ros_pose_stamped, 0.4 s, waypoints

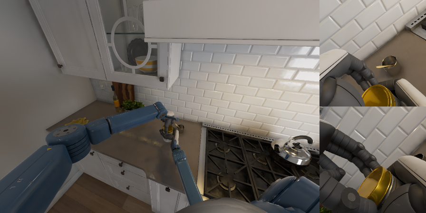R 765 -354 136, 91 41 -6, 41 -91 -1, 18, tips 18 41 173, 29 88 176, 5 72 175, -18 82 172, -39 124 155. L 716 -379 186, -1 -2 -100, -68 74 -1, 77, tips 22 -14 176, 33 -112 178, 8 -113 177, -15 -61 79, -31 -60 72. Camera 140 -41 818, 76 -35 -54, -41 -91 0
right_pose: {position: {x: 0.7652, y: -0.3543, z: 0.1356}, orientation: {x: -0.712, y: -0.150, z: -0.670, w: 0.145}}
right_gripper: {position: 0.0175}
right_thumb: {thumb_x: 0.0179, thumb_y: 0.0414, thumb_z: 0.1731}
right_index: {index_x: 0.0288, index_y: 0.0882, index_z: 0.1756}
right_middle: {middle_x: 0.0053, middle_y: 0.0721, middle_z: 0.1747}
right_ring: {ring_x: -0.0180, ring_y: 0.0819, ring_z: 0.1724}
right_little: {little_x: -0.0392, little_y: 0.1240, little_z: 0.1553}
left_pose: {position: {x: 0.7157, y: -0.3787, z: 0.1863}, orientation: {x: 0.362, y: -0.932, z: 0.009, w: 0.007}}
left_gripper: {position: 0.0772}
left_thumb: {thumb_x: 0.0225, thumb_y: -0.0140, thumb_z: 0.1759}
left_index: {index_x: 0.0333, index_y: -0.1123, index_z: 0.1779}
left_middle: {middle_x: 0.0081, middle_y: -0.1127, middle_z: 0.1768}
left_ring: {ring_x: -0.0147, ring_y: -0.0606, ring_z: 0.0795}
left_little: {little_x: -0.0313, little_y: -0.0596, little_z: 0.0723}

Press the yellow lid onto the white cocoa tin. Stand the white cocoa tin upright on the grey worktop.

right_pose: {position: {x: 0.7658, y: -0.3543, z: 0.1455}, orientation: {x: -0.724, y: -0.153, z: -0.659, w: 0.138}}
right_gripper: {position: 0.0026}
right_thumb: {thumb_x: 0.0237, thumb_y: 0.0605, thumb_z: 0.1687}
right_index: {index_x: 0.0290, index_y: 0.0793, index_z: 0.1737}
right_middle: {middle_x: 0.0054, middle_y: 0.0709, middle_z: 0.1743}
right_ring: {ring_x: -0.0176, ring_y: 0.0789, ring_z: 0.1716}
right_little: {little_x: -0.0386, little_y: 0.1242, little_z: 0.1557}
left_pose: {position: {x: 0.7161, y: -0.3774, z: 0.1845}, orientation: {x: 0.362, y: -0.932, z: 0.010, w: 0.006}}
left_gripper: {position: 0.0624}
left_thumb: {thumb_x: 0.0235, thumb_y: -0.0466, thumb_z: 0.1716}
left_index: {index_x: 0.0327, index_y: -0.0993, index_z: 0.1758}
left_middle: {middle_x: 0.0088, middle_y: -0.0991, middle_z: 0.1745}
left_ring: {ring_x: -0.0151, ring_y: -0.0610, ring_z: 0.0790}
left_little: {little_x: -0.0303, little_y: -0.0589, little_z: 0.0720}
